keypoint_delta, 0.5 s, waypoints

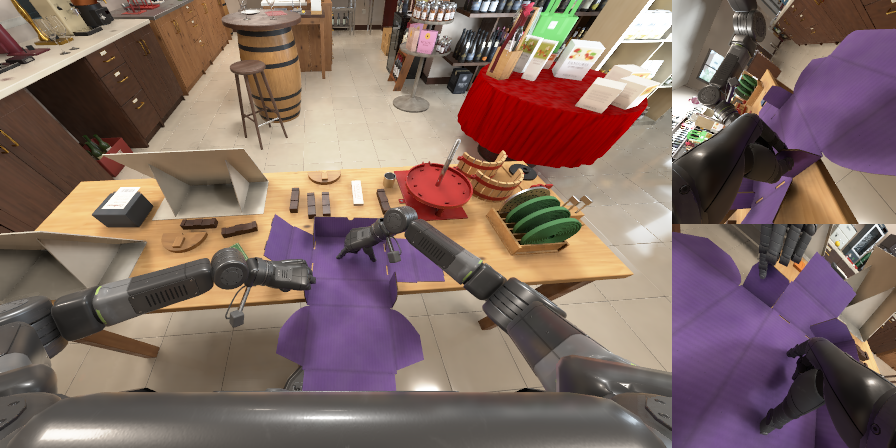R 66 653 374, 0 100 1, -100 0 8, 72, tips 15 -13 123, 15 106 124, 7 43 74, -10 40 66, -21 39 60. L -85 603 253, 21 95 24, -98 21 4, 0, tips 15 -39 124, 17 -51 125, 6 -44 71, -10 -40 63, -21 -40 56. Base. Head 0 52. Camera 1465, 0 78 62, 100 0 0

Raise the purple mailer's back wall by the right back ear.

R501512498486499500516500497t499511503i501500500m500500500r500500499l500500500 L500487525501504485501504485t502480492i504520491m500500495r500499495l500499497 B500500500
